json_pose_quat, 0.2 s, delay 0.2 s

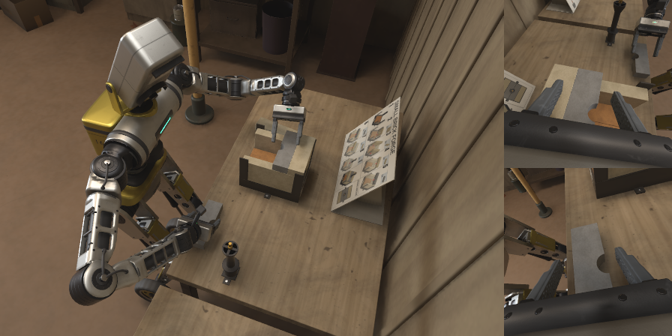R 266 -107 64, 2 79 -62, 100 -3 0, 83. L 465 189 230, 11 -79 -61, -99 -2 -15, 77. Base. Camera 583 -723 1193, -16 61 -78, 96 29 3
{"right": {"position": [0.266, -0.107, 0.064], "rotation": [0.306, -0.644, -0.627, -0.314], "gripper": 0.083}, "left": {"position": [0.465, 0.189, 0.230], "rotation": [0.258, 0.615, -0.652, 0.361], "gripper": 0.077}, "base": [0.000, 0.000, 0.000]}

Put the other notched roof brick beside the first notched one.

{"right": {"position": [0.266, -0.079, 0.036], "gripper": 0.069}, "left": {"position": [0.435, 0.244, 0.240], "rotation": [0.212, 0.714, -0.547, 0.382], "gripper": 0.080}}
